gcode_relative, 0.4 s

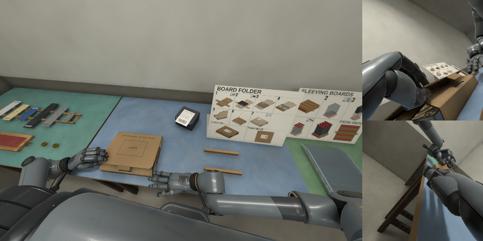R 231 85 793, -3 34 -94, -6 94 35, 28, tips 58 103 74, 33 143 97, 6 153 102, -22 144 97. L 265 420 861, 36 -80 -49, -33 38 -86, 4, tips 20 -41 122, 25 -62 124, 6 -62 126, -14 -59 120. Base. Head 12 50. Camera 125 15 1420, 63 13 -77, 21 -98 0

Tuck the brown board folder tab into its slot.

T1 G91 G1 X-37.6 Y64.5 Z2.7 A-1.2 B-0.4 C-1.7 S28.1
T2 G91 G1 X-0.4 Y7.2 Z-1.5 A8.9 B4.5 C-4.9 S26.0
T2 M100 (thumb) -2.4 14.0 1.3
T2 M100 (index) 1.4 -10.5 1.0
T2 M100 (middle) 0.0 -8.9 -1.3
T2 M100 (ring) -1.3 -7.6 0.3
